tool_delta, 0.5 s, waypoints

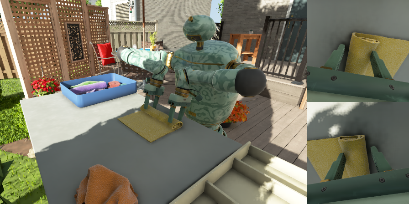R -14 403 880, -23 96 -17, 69 28 67, 57. L 106 404 738, -22 96 -19, -73 -28 -62, 57. Base. Camera 1232, 0 39 92, 100 -1 0

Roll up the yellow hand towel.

R500497509505500499480 L500503509495500500479 B500500500
